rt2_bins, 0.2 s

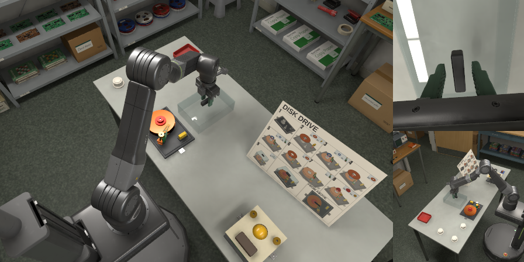R 617 203 86, 0 0 -100, 1 -100 0, 38. Base. Camera 81 -389 1100, 33 41 -85, 79 -62 1

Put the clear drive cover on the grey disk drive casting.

0 128 128 128 128 128 128 252 128 128 128
